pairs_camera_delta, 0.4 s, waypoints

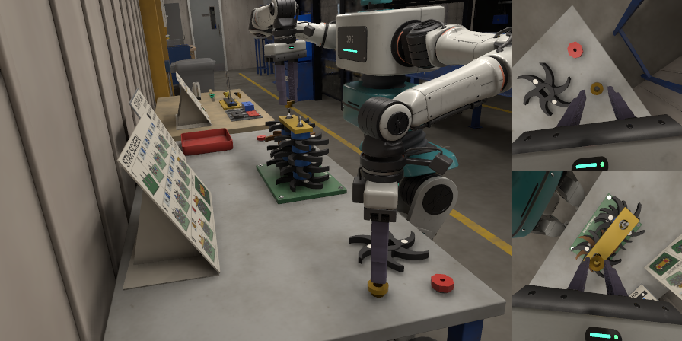R 98 -215 1217, 8 93 35, -75 28 -59, 34. L 215 164 697, 8 93 35, -32 35 -88, 54. Base. Camera 1272, -8 -93 -35

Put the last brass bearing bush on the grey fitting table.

R: position x=-1 y=-7 z=-2 rotation rx=+0.1 ry=+0.0 rz=+0.0 grip=-34 | L: position x=-1 y=-6 z=-2 rotation rx=+0.1 ry=+0.0 rz=-0.1 | base forward=+0 left=+0 turn_left=+0.0
